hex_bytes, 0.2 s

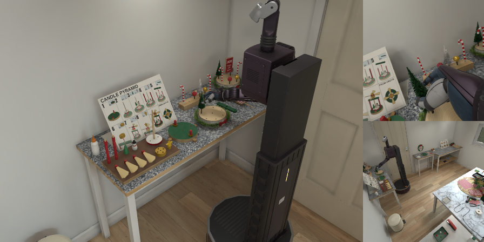R 106 1031 1706, -86 47 -20, -21 2 98, 14, tips 12 20 104, 13 56 105, 5 38 53, -9 36 47, -19 35 43. Base. Camera 1949, -1 57 82, 100 1 0

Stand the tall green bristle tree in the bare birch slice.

7C5809820800800800FF9800800800800800800800800800800800800800800800800800800
